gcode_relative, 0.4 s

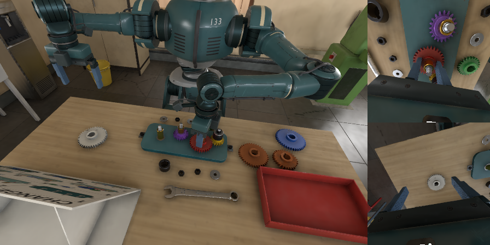R 366 -347 182, 0 0 -100, -1 100 0, 110. L 419 65 43, -1 0 -100, -97 23 0, 35. Base. Camera 822 56 502, -71 -10 -69, -16 99 3

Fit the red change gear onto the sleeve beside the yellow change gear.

T2 G91 G1 X0.0 Y0.0 Z-2.5 A0.0 B0.0 C0.0 S25.1
